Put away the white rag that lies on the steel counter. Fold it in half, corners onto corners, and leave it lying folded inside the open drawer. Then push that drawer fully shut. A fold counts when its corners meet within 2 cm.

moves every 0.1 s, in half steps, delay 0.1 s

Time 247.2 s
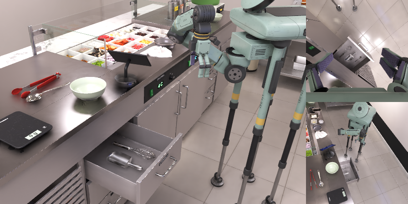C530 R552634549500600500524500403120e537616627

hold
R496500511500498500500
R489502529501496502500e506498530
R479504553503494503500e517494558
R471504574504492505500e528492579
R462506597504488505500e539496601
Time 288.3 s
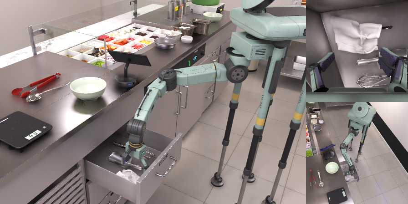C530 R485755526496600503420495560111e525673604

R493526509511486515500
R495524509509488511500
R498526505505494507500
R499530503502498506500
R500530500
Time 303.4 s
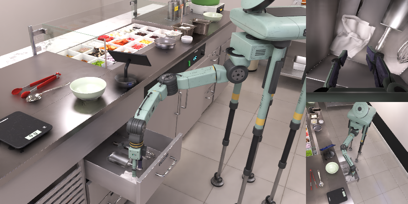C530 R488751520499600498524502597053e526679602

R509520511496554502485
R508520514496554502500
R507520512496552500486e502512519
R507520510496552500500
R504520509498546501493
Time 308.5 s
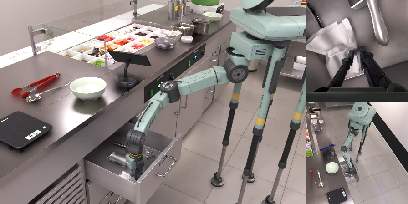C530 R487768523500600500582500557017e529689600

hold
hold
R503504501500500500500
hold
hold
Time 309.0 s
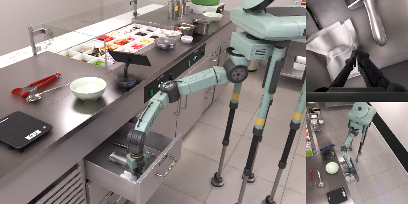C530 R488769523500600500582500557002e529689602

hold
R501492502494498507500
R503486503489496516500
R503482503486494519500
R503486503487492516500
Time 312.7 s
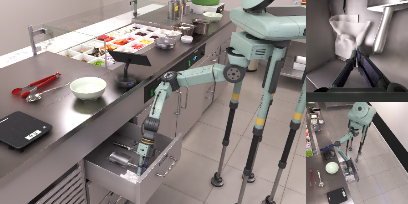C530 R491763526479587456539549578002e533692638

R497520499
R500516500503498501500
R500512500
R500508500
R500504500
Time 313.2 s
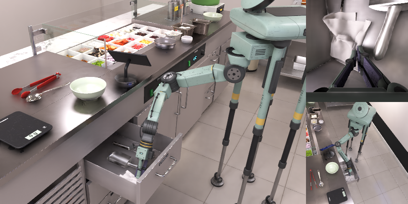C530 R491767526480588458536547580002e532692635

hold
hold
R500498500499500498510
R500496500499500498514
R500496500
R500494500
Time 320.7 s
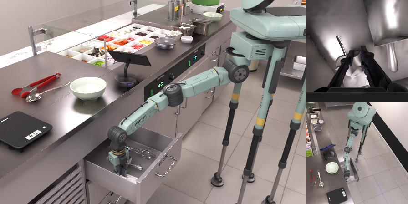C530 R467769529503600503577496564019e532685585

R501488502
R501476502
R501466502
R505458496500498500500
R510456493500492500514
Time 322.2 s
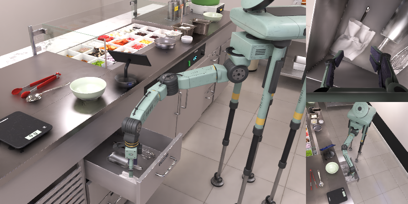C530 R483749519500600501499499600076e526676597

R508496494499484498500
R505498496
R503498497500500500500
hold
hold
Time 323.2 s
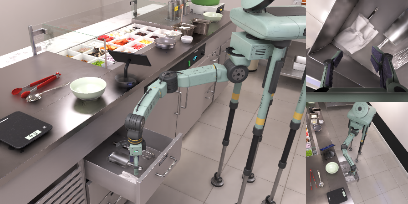C530 R487742518500600500484500599079e526673599

R534410518501518506500e490446542
R554416529504536514465
R573434538504556520500
R586450543507570525460
R597466543507572527465e500464526
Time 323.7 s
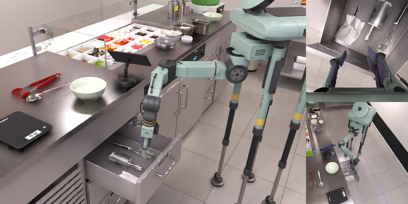C530 R500721525488599503516498599054e524661610

R603478541508566529465e502462504
R610496537512542534500e504454474
R616512530520514535477e509434446
R619524529524502535500e519422409
R619532527524502535486e529438381
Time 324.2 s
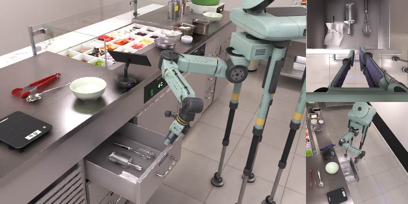C530 R529719535462590522551501586009e525649609

R606550524524502535500e539464359
R588568521523500534500e551494347
R548580514519500529500e547512373
R513580510513502520500e535534411
R490564511509502511500e513534460
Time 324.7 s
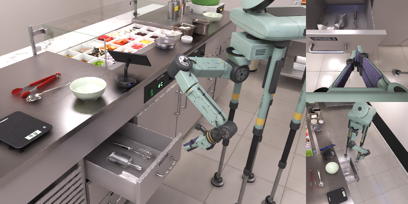C530 R549735540437568537551501586000e535641574

R478544514504500505500
R470522517
R468510521500500500500
R466502521
R466500521
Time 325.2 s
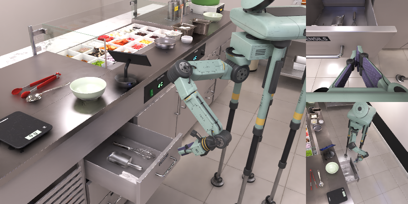C530 R543744545434564540552500585000e536647571

R458500525
R446500532e478494551
R431500541e477488562
R424500546e481480563
R419500548e483478566
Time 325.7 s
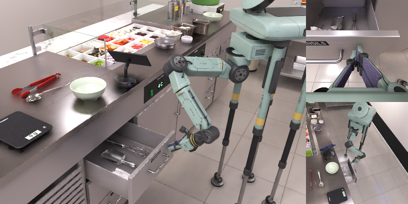C530 R529744553435565539552500586000e531644582

R419500550e478500579
R421500549e480504580
R423500549e486502578
R420500548e487512582
R420500548e490516583
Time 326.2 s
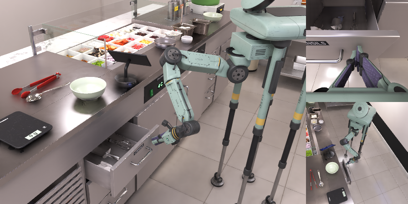C530 R509744565435565539552500586000e526642602

R419500550e496508576
R419500550e500512574
R424500546e501514563
R426500545
R441500534
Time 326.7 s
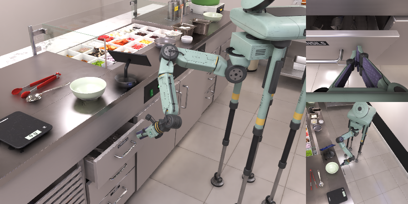C530 R488744578435565540552500586000e525646621

R460500524e503506527
R481500511e501512517
R493500505
hold
hold
R498500501
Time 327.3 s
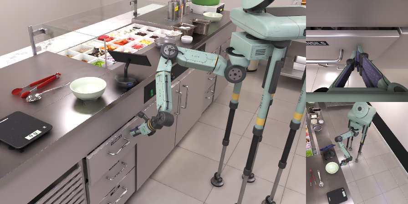C530 R481744582435565539552500586000e526647628

R494500502
R492500506
R490500507
R490500507
R491500504
R493500503
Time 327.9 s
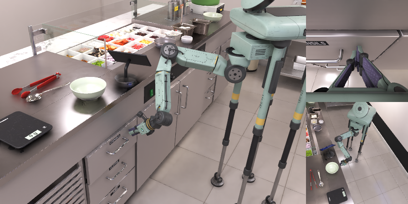C530 R479744583435564540552500585000e526647629

R493500505
R493500505
R492500506
R491500504
R491500504
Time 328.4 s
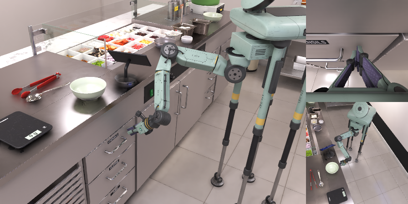C530 R477744585435564540552500585000e526647630

R493500503
R490500507
R486500508
R500500500
hold
hold
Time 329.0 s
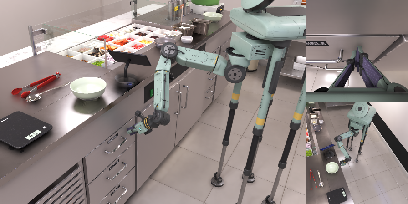C530 R477744585435564540552500585000e526647630

hold
hold
hold
R512498493
R528492484500500500524
R551478467
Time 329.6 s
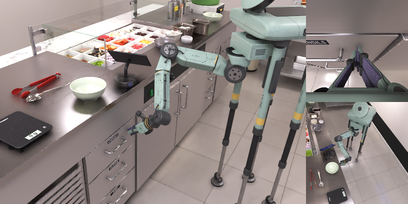C530 R478743584435564540552500585000e526647630

R570466456500500500540
R574456455500500500540
R567454458500500500540e501476467
R546464471502500499540
R530476483502500499540
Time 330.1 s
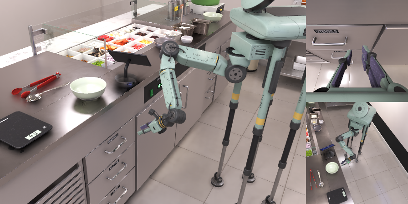C530 R495733573434564539551500586033e526643624

R513490494500502500535
hold
hold
hold
hold
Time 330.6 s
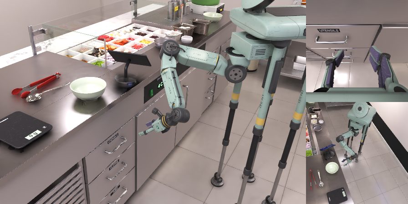C530 R498731572435564540552500585072e526641622

hold
hold
hold
hold
hold
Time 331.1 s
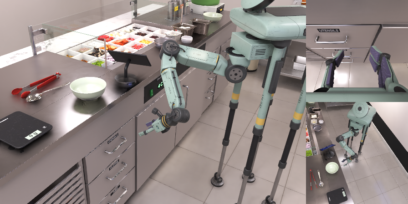C530 R498731572435564540552500585072e526641622

hold
hold
hold
hold
hold
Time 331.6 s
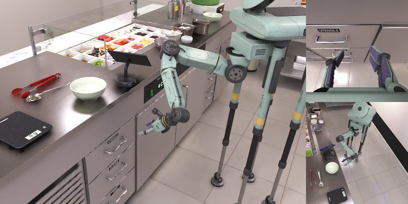C530 R498731572435564540552500585072e526641622

done
